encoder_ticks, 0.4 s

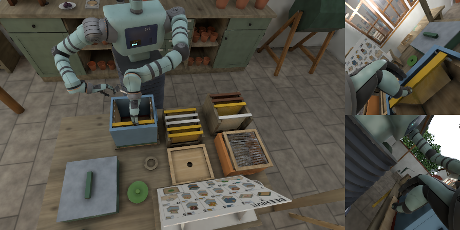R joints -28 48 13 126 138 -84 -57, 223 -263 167, 8 47 -88, 15 87 48, 30, tips 12 17 105, 18 60 105, 4 60 106. L joints 98 3 -77 64 78 -86 98, 518 -190 260, 0 1 -100, -97 25 0, 25, tips 12 -20 104, 17 -57 105, 4 -60 105. Torso joints 248. Base. Camera 995 -264 985, -49 29 -82, 41 91 8
1730,2595,2193,3487,3614,1092,1400,30,12,17,105,18,60,105,4,60,106,3166,2083,1169,2779,2941,1074,3163,25,12,-20,104,17,-57,105,4,-60,105,248,0,0,2048

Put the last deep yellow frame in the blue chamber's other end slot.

1729,2595,2194,3487,3614,1092,1399,31,13,17,105,17,60,105,4,61,106,3131,2280,1168,3003,2955,1050,3189,25,12,-20,104,18,-58,105,4,-59,105,248,0,0,2048
